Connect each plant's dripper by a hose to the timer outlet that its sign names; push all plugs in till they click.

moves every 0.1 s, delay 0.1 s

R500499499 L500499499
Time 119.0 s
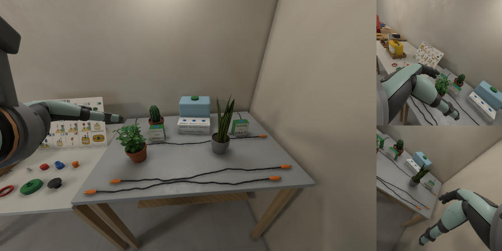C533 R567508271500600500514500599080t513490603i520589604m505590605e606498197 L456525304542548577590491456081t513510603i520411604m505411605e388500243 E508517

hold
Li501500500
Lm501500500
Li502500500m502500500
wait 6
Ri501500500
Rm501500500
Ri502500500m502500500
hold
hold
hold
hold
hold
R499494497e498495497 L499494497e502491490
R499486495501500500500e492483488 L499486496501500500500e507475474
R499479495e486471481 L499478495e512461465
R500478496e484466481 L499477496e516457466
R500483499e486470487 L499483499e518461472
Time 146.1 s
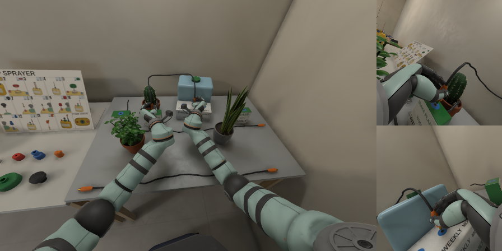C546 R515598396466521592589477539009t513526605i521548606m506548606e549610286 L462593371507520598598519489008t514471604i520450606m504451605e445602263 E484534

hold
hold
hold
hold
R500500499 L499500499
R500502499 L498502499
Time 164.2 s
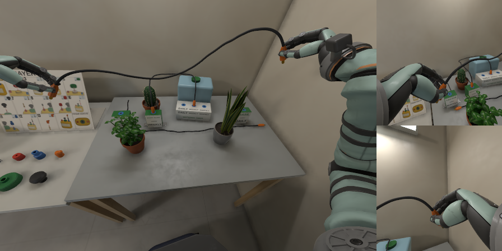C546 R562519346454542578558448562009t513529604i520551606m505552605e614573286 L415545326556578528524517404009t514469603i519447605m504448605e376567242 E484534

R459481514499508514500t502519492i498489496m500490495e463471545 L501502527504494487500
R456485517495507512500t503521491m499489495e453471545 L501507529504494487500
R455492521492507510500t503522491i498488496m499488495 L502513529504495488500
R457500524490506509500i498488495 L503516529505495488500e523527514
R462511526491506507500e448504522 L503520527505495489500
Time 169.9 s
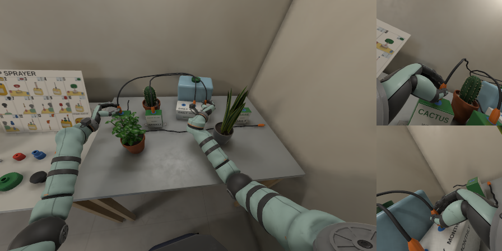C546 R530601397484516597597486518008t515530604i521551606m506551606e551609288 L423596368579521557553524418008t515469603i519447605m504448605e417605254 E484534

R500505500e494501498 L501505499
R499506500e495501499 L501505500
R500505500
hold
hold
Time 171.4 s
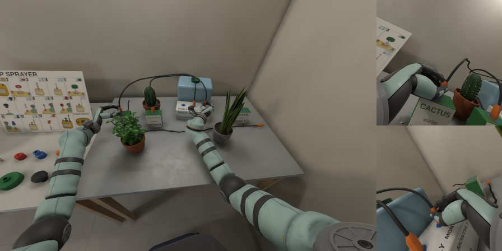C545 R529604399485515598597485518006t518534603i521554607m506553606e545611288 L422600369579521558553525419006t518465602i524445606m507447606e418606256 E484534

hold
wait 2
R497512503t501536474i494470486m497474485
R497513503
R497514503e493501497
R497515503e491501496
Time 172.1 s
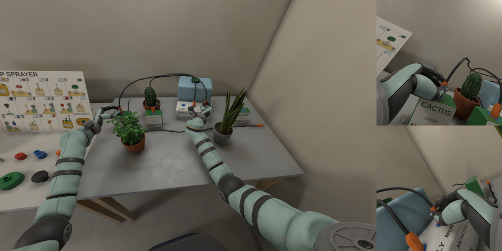C545 R529604399485514598597485517006t519535603i522555607m506553606e544610288 L422600369579521558553526419006t518464602i523445606m506447606e419606256 E484534

R497515503e494501497
R497516503e495501498
hold
hold
hold
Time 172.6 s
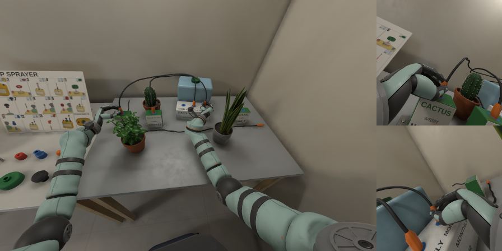C545 R529605399485514598597484517006t521536602i522557607m506554606e541611287 L422600369579521558553526419006t518464602i523445606m506447606e419606257 E484534

R496515504
R495515505e492499499
R496515505
R497515506
R499515506
R500515505
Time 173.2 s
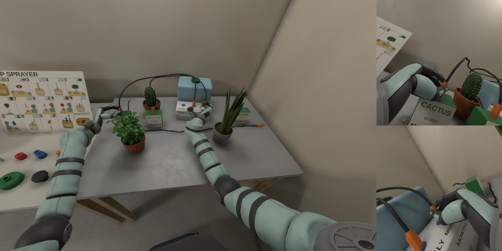C545 R528605399485514598597484517006t521537602i523557607m506554606e540610287 L422600369579521558553526419006t518464602i523445606m506447606e419606257 E484534

hold
hold
R500516504
R501517503
R500517502
hold
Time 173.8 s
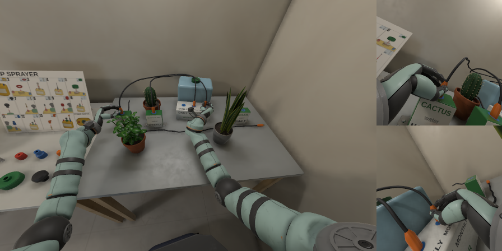C545 R529605399485514598597484517006t522537602i523557607m506554606e541611286 L423600370579520558553526419006t518464602i523445606m506447606e419606257 E484534

R499516503
hold
hold
R499516502
R498517501
R496517502
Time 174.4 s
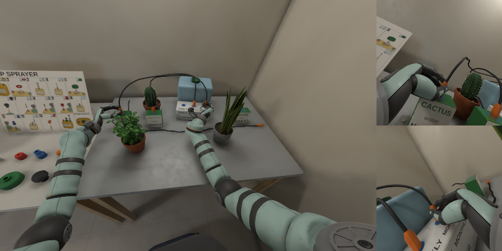C545 R529605398485514598597484517006t523537602i523557607m506554606e541611286 L423600369579520558553526419006t518464602i523445606m506447606e419606257 E484534

hold
R496516503
hold
hold
R496516504
R495517504e492499498
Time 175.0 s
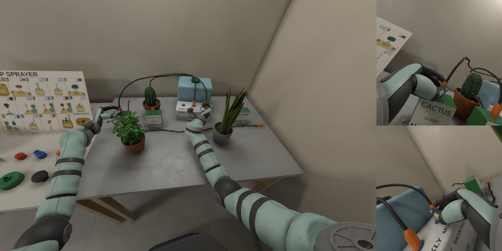C545 R528606398485514598597484517005t523539601i523559608m506555607e540611286 L422600369579521558553526419006t518464602i523445606m506447606e419606256 E484534

R496517505e490498498
R496517506e493498500
R498517506
R499517505
hold
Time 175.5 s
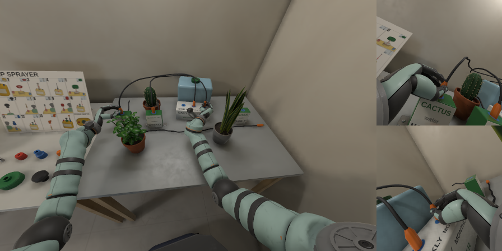C545 R528606399485514598597484517005t523539601i523559608m506555607e538611286 L422600370579521558553526419006t518464602i523445606m506446606e419606257 E484534

hold
Li493526489
L502506502
L501503501499501500500
L501501501500500500500t502471481i495524490m499522488
R499516504 L501500500500500500500t499486493i497514495m499513494
R499516504 L501500500t497506501i498503498m501501498
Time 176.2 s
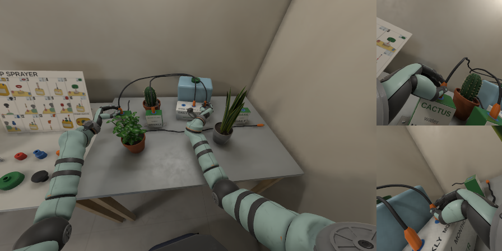C545 R528606398485514598597484517005t524539601i523559608m506555607e538611285 L422599369579520558553526419006t516464602i521445606m505447606e419607256 E484534

Lt497513502i498498499m501497499
L500501500t498514502m501497499
Li499499499m501498499
Lt500504501
L501502503i499501500
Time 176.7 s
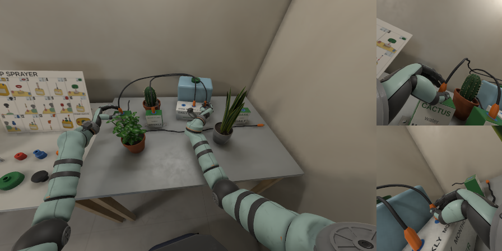C545 R528606398485514598597484517005t524539601i523559608m506555607e538611285 L422599368579520558553526419023t513478604i520442605m505443605e418607255 E484534

Lt500499500m500501500
hold
Li500502500
L501504504
L501505506
L502505506
L502504505i501502499
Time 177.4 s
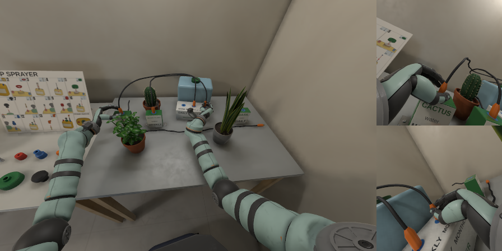C545 R528606398485514598597484517005t524539601i523559608m506555607e538611285 L422600369579520558553526419022t513478605i520443605m506443605e419607256 E484534

hold
hold
R500508502498500502500
R501501500499500501500t497525484i494473490m498478489 Li499502500
R500500500500499501500t499509496i498491498m499492497
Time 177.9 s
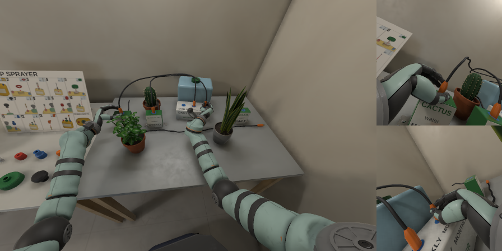C545 R529606398485514598597484517005t524539601i523559608m506555607e538611284 L423600369579520558553526419022t513478604i521443605m506443605e419606256 E484534

R500499499t501500500i499501500m501501500
R502495498498500504500t500501499i497503500m502503500 Li500499500
R503492497497501507500t500500499i499503500m501503500e497497501
R504490497497501508500t500500499i499503500e499497503
R504493498497501506500t498494500i499505499m501505499e500498503
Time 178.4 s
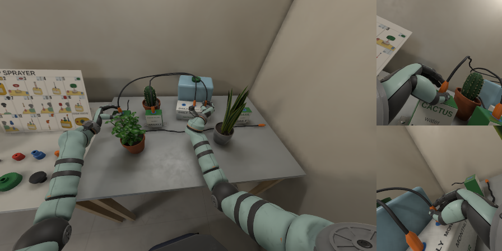C546 R529603395485515598598489517010t524536602i524560607m506557606e538611280 L423600368579520558553526419022t513478604i520444605m506443605e419606253 E484534

R502497499498500503500t494488502i498501498m500503499
Rt492488502i498498498m500500499
Rt492491502i498496499m499498500
Rt494495502i499496500
Rt496497501i499497500
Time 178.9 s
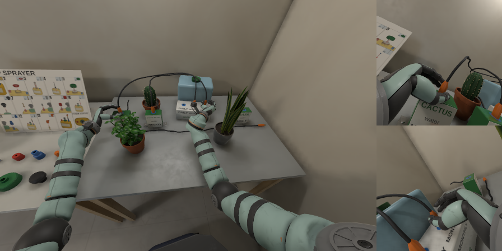C546 R530602395484517597598495517023t517524603i521561606m506559605e538611281 L423600368579520558553526419022t513478604i520444605m506443605e419606253 E484534

hold
R501500499t499499500
Ri500499500
R501500499
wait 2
R500497499
R499495499
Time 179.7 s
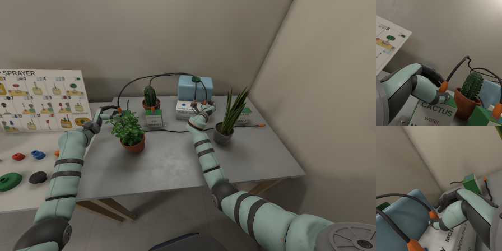C546 R530602395484517597598495517024t513521604i520558606m505558606e538611281 L423600368579520558553526419022t513478604i520444605m506443605e419606253 E484534

R498495500
R498496500
hold
hold
Rt500503500i500496500m500496500
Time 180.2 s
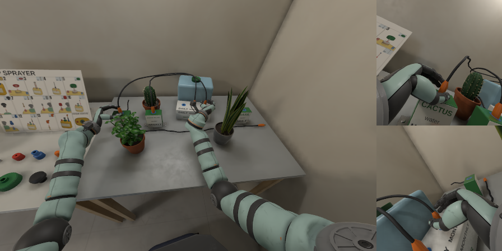C546 R529600396484517597598495517024t513521604i520558606m505558606e537611281 L423600368579520558553526419022t513478604i520443605m506443605e419606253 E484534

Rt500505500i500494500m500494500
Ri500494500m500494500
Rt500504500i500494500m500494500
Rt500504500i500494500m500494499
Rt500504500i500494500m500498499
Rt500504500i500493499m500500499
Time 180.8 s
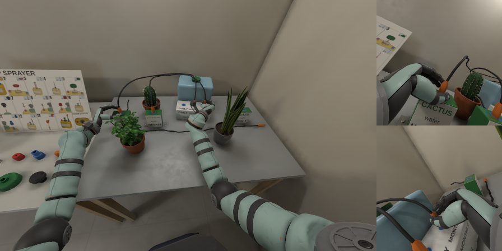C546 R529600396484517597598495517010t513527604i520549606m505551606e537611281 L423600368579520558553526419022t513478604i520443605m506443605e419606253 E484534

Rt499504500i500494499
Rt499505500
Rt500503499i499498499m500497499
Rt500504498i498497499m500496499
R501499500t500504498
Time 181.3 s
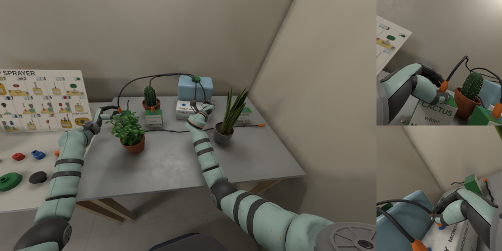C546 R529600396484517597598495517003t513531605i521543605m505550605e537611281 L423600368579520558553526419022t513478604i520443605m506443605e419606253 E484534

Rt500505498i499497499m500496499
R501500500t500505499
hold
hold
Rt500505498
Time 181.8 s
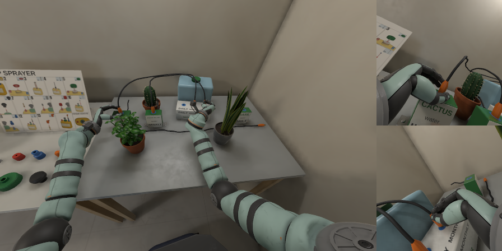C546 R529601396484517597598495517000t513533604i520541605m506549605e537611281 L423600368579520558553526419022t513478604i520443605m506443605e419606253 E484534

R501499500
R501499499
Rt500504499
R501499498t500501500i500499500m500499500
Rt500499500i500501500m500501500
Rt500498500i500502500m500502500
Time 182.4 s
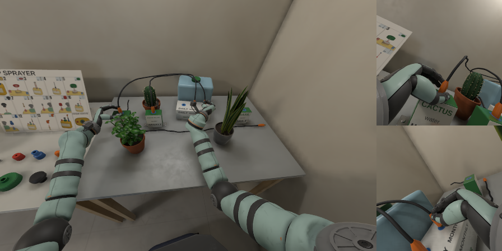C546 R530601395484517597598495517000t513533604i520542605m506548605e537611281 L423600368579520558553526419022t513478604i520443605m506443605e419606253 E484534

Rt500497500i500503500m500503500
Rt500497500i500503500m500504500
Rt500494500i500508500m500506500
R501498499t500491500i500513500m500508500
Rm500505500
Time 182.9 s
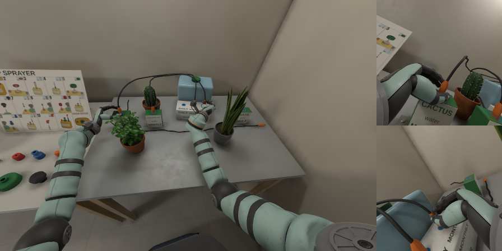C546 R530601395484517597598495517010t513528604i520548605m506554605e537611281 L423600368579520558553526419022t513478604i520443605m506443605e419606253 E484534

hold
hold
hold
Rt499499501
R501500499
R502502499
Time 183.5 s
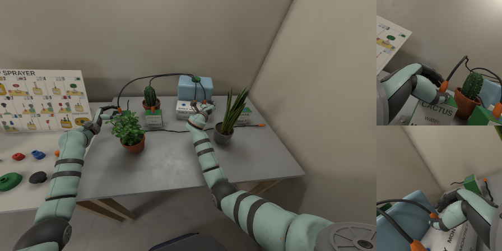C546 R530601395484517597598495517023t513521604i520557605m506558605e537611281 L423600368579520558553526419022t513478604i520443605m506443605e419606253 E484534

R502502499
R502501498
R501500498
hold
hold
hold
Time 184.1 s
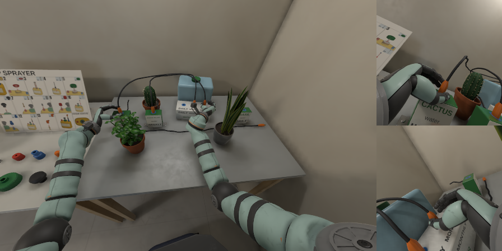C546 R530602395484517597598495517023t512521605i520557605m506558605e538611280 L423601368579520558553526419022t513478604i520443605m506443605e419606253 E484534

hold
hold
R501497499
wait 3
R498497501
R497495503
R497494503
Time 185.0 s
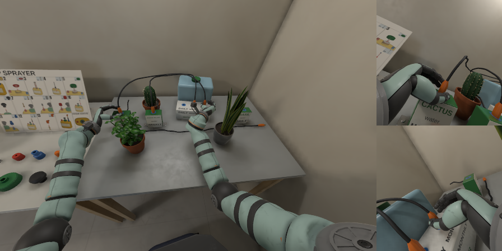C546 R530602395484517597598495517023t512521605i520557605m506558605e537611281 L423600368579520558553526419022t513478604i520443605m506443605e419606253 E484534

R498494502
hold
R500498499
Rt500504500i500499501m499497500
Rt500506500i500497501m499495500
Rt500506500i500496500
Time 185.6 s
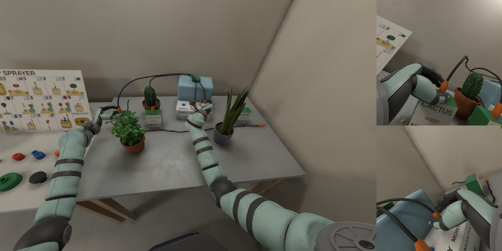C546 R529600397484517597598495517023t512522605i520557605m506557605e536610282 L423601368579520558553526419022t513478604i520443605m506443605e419606253 E484534

Rt500506500i500494500m500495500
Rt500505500i500494500m501500500
Rt500505500i500495500m500501500
Rt500506500i500494500
Rt500500499i500494500
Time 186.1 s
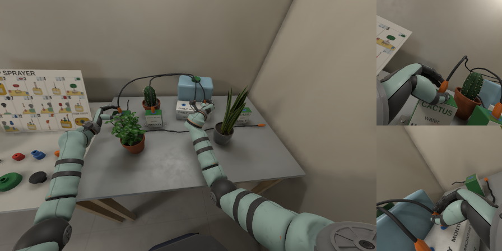C546 R529600397484517597598495517009t513530605i520550606m506554606e536610282 L423601368579520558553526419022t513478604i520443605m506443605e419606253 E484534

Rt500504498i500497499m500497499
Rt501510497i499495498m500494499
Rt501512497i499495498
R501499499m500495499
R502500499t500509497i499495498m500496498
